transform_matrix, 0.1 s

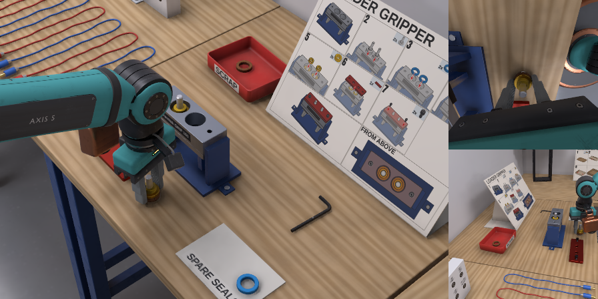R 419 19 21, 0 0 -100, -97 -26 0, 35. Camera -18 -731 956, 45 56 -70, 77 -63 0
matrix: 0.257 -0.966 -0.003 0.419 -0.966 -0.257 -0.001 0.019 0.000 0.003 -1.000 0.021; gripper: 0.035

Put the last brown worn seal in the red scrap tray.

matrix: 0.257 -0.966 -0.002 0.419 -0.966 -0.257 -0.001 0.019 0.000 0.002 -1.000 0.030; gripper: 0.025
